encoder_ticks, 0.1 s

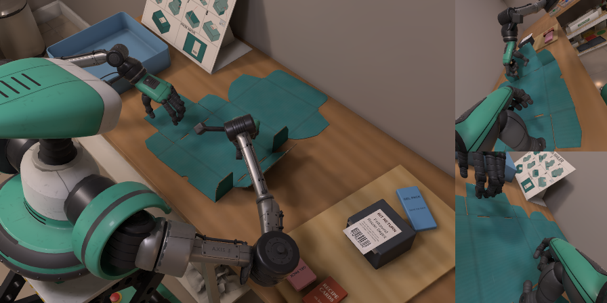R joints 72 49 -61 115 61 -66 21, 525 -78 65, 1 2 -100, 76 64 2, 29, tips 16 17 107, 16 78 108, 6 44 74, -10 40 66, -22 39 60. L joints 58 70 -46 121 101 -59 -32, 450 156 83, 3 -12 -99, -31 94 -12, 69, tips 15 -4 124, 21 -89 126, 4 -89 125, -12 -90 122, -28 -92 108. Torso joints 166. Base. Camera -132 -768 1157, 43 49 -76, 70 -72 -6
2866,2600,1352,3355,2738,1296,2284,29,16,17,107,16,78,108,6,44,74,-10,40,66,-22,39,60,2713,2849,1519,3424,3198,1374,1682,69,15,-4,124,21,-89,126,4,-89,125,-12,-90,122,-28,-92,108,166,0,0,2048

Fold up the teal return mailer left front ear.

2861,2597,1347,3361,2709,1293,2315,29,16,17,107,16,77,107,6,44,74,-10,40,66,-21,39,60,2678,2897,1548,3414,3312,1350,1527,70,15,-5,124,21,-89,126,4,-89,125,-12,-90,122,-27,-92,109,166,0,0,2048
